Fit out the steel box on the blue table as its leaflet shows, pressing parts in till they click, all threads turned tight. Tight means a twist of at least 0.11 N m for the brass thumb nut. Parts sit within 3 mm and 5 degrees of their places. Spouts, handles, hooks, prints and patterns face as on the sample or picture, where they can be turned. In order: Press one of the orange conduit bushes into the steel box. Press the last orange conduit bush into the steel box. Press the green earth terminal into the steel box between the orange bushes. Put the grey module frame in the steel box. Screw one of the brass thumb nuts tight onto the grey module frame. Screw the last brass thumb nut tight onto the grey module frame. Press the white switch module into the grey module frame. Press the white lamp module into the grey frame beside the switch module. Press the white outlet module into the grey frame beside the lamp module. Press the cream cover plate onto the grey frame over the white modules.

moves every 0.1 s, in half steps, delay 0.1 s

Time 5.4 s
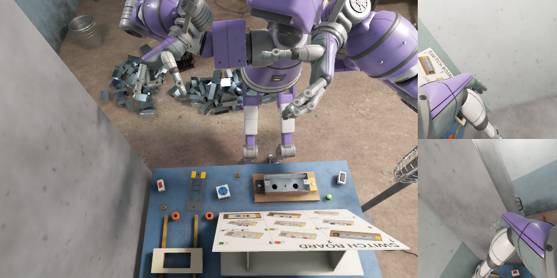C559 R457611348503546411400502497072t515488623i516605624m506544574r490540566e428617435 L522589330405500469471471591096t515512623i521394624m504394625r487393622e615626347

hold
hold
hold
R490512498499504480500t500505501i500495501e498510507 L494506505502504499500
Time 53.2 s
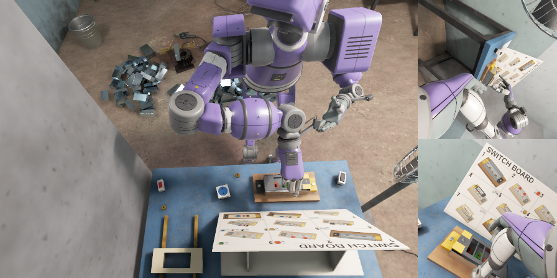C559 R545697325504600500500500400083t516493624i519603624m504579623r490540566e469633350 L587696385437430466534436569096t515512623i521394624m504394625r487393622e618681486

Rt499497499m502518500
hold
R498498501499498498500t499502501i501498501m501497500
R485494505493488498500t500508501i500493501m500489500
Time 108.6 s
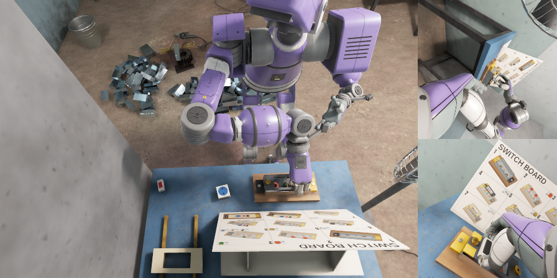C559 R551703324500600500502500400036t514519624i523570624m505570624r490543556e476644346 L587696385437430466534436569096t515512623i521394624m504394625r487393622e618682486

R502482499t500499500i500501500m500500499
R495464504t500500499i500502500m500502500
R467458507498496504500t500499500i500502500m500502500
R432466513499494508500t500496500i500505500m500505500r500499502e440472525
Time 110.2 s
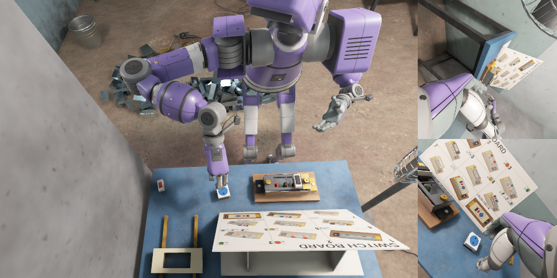C559 R482696330482598497519501402054t515513625i524581626m506581626r490540566e425642396 L587696385437430466534436569096t515512623i521394624m504394625r487393622e618682486

R393508502498496507500
R392510500500494506500
R389512500500494506500
R389512500497496505500
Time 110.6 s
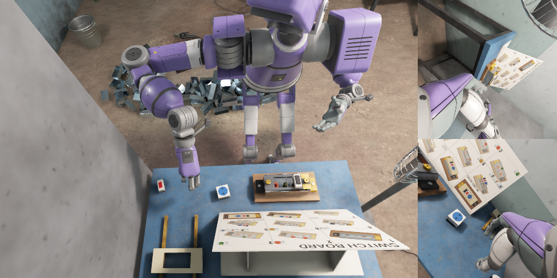C559 R459698330478597495523501403054t515513625i524581626m506581626r490540566e421645416 L587696385437430466534436569096t515512623i521394624m504394625r487393622e618682486

R394514499497496505500e503510550
R395520498500496506500e504512536
R416524498500496506500
R443524499
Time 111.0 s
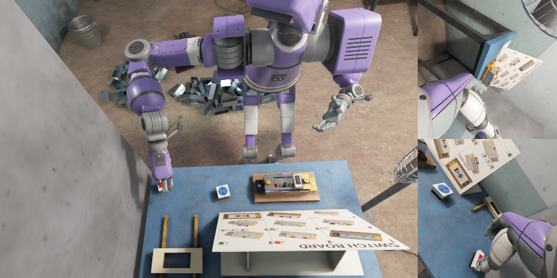C559 R436701330475596493526500403054t515513625i524581626m506581626r490540566e422648427 L587696385437430466534436569096t515512623i521394624m504394625r487393622e618682486

R472516501
R490506501498500501500
hold
hold
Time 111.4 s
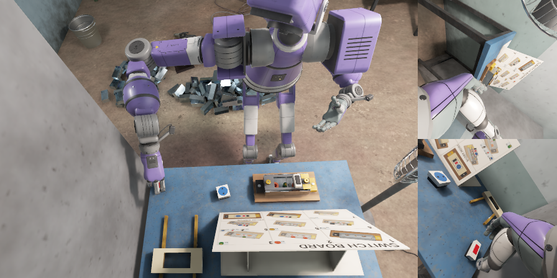C559 R430704330473596493526500404054t515513625i524581626m506581626r490540566e422648428 L587696385437430466534436569096t515512623i521394624m504394625r487393622e618682486

hold
R502516499
R502532499502498499500
R502538499
R500536500500500500500
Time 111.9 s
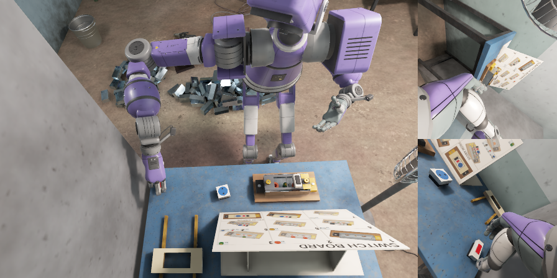C559 R431708329474596493527500404054t515513625i524581626m506581626r490540566e422648428 L587696385437430466534436569096t515512623i521394624m504394625r487393622e618682486

R500528500
R500520500
hold
hold
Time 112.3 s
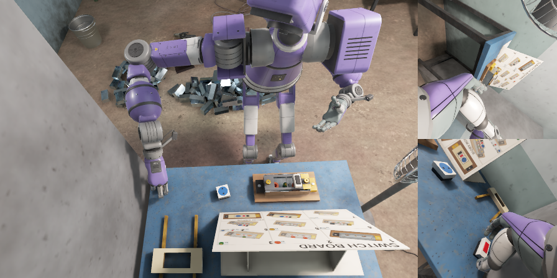C559 R431714329474596493527500404054t515513625i524581626m506581626r490540566e422648426 L587696385437430466534436569096t515512623i521394624m504394625r487393622e618682486

hold
R500502503t500505500i500495500m500495500
R501504504
Ri500494500m500495500
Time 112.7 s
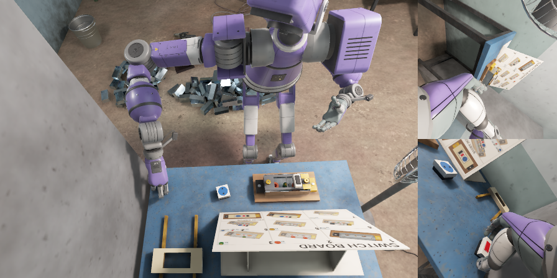C559 R431714330474596493527500404050t515515625i524579626m506579626r490540566e422648426 L587696385437430466534436569096t515512623i521394624m504394625r487393622e618682486

Rt500504500i500494500m500494500
R498500501t500504500i500493500m500494500
Rt500504500i500493500m500494500
Rt500505499i499497499m500498499
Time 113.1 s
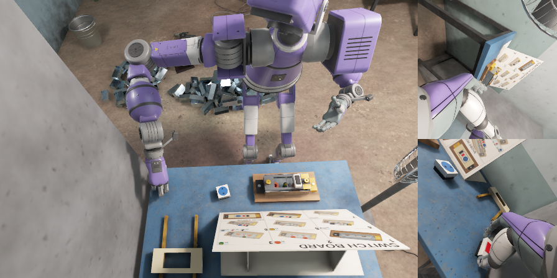C559 R431715330474596493527500404040t515517625i524572626m506573626r490540566e422648427 L587696385437430466534436569096t515512623i521394624m504394625r487393622e618682486

R503496500t501516497i499493498m500495498r500500498
R518474500t502526493i498489497m500491496r500500497
R538452499500502500500t502527493i498487497m499488496
R564448501500504500500t502527493i498485497m499487496r500500497
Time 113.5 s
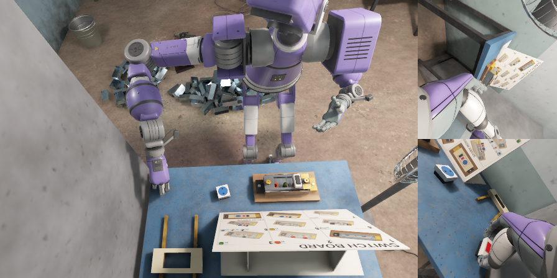C559 R433711330474596493527500404038t515520624i524572626m507572625r490540563e422648427 L587696385437430466534436569096t515512623i521394624m504394625r487393622e618682486

R589452502500504500500i499485496r500500497
R602460502500504500500
R605468499500506500500r500501497
R607474498500506500500
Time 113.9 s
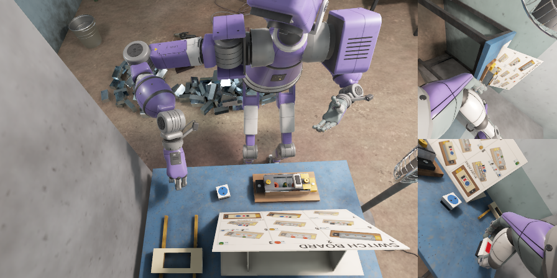C559 R453701331473596493524500403037t515519624i524571625m506572625r490540560e421647423 L587696385437430466534436569096t515512623i521394624m504394625r487393622e618682486

R608478500502506499500
R612480499502506499500r500501498e515480400 Le498500501
R609482498500506500500e525474388
R608482497500506500500e539468380
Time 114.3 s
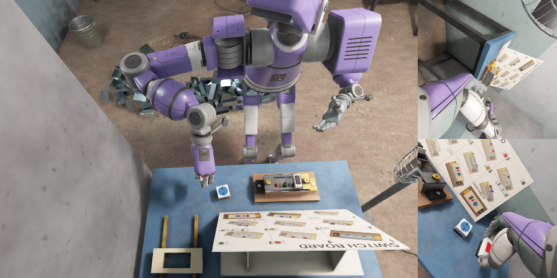C559 R476696330473596495519500402037t515519624i524571625m506572625r490542558e423644405 L587696385437430466534436569096t515512623i521394624m504394625r487393622e618682486

R611486497502506499500r500501499e555472377
R610488496500506500500
R610488496500508500500
R610490493502508499500
